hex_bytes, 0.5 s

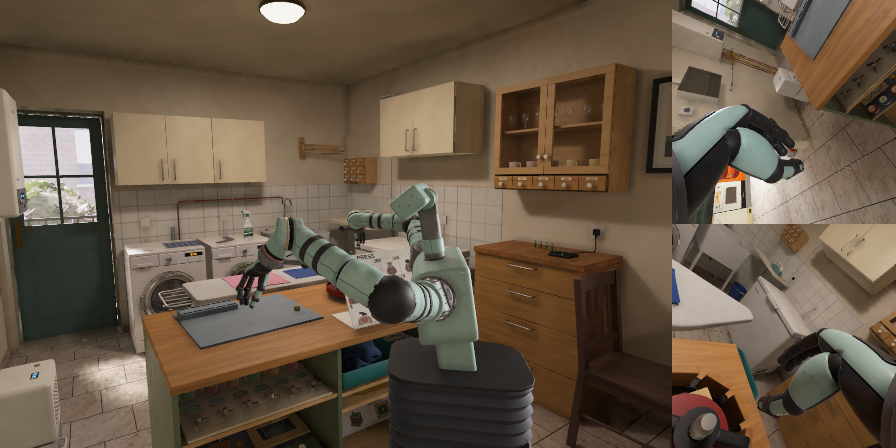R 119 361 2040, 5 96 27, 32 -27 91, 44, tips 12 11 105, 17 67 106, 3 67 105. L -215 304 941, -25 93 -25, 72 1 -69, 15, tips 13 -26 105, 17 -54 105, 4 -53 105. Base. Camera 1474, 0 12 99, 100 1 0

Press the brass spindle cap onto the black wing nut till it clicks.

89D2FB7979D7757B1A9178098477F88007CE7FA8017DD7FB8007F9802800800800D08800800800800800800800800800800800800
